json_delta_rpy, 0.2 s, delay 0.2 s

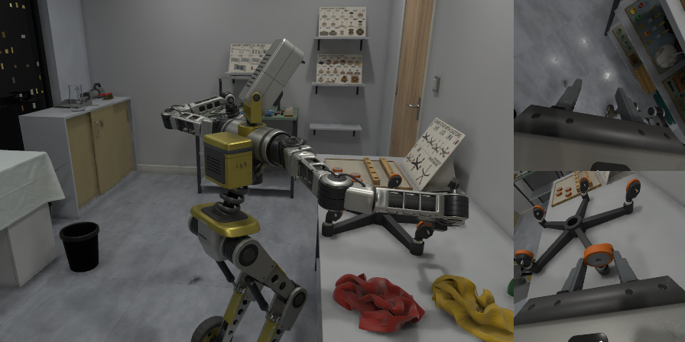R 255 -599 139, 61 59 -53, 66 -75 -8, 49. L 316 468 181, 37 0 -93, 0 -100 0, 62. Base. Camera -799 -1153 634, 57 76 -31, 80 -60 0

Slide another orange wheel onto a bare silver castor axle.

{"right": {"position": {"x": 3.1, "y": 1.0, "z": -14.1}, "rotation": {"roll": -0.6, "pitch": -1.1, "yaw": 0.8}, "grip": 0.36}}
